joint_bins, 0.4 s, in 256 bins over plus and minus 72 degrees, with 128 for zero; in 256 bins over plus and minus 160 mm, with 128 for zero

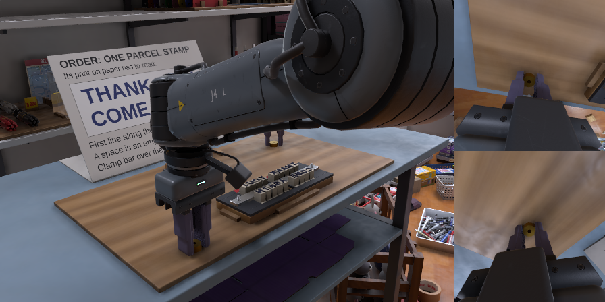R joints 2 4 0 82 -39 -83 -97, 422 -230 824, 0 0 -100, 70 71 0, 22. L joints -34 13 -6 113 -30 -75 42, 202 225 823, 0 0 -100, 0 -100 0, 22. Torso joints 594. Base. Camera -245 574 1177, 68 -65 -34, -70 -72 -3

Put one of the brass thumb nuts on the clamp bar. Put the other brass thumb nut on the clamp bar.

127 126 131 132 126 124 128 1 127 125 131 132 125 125 127 1 128 128 128 128
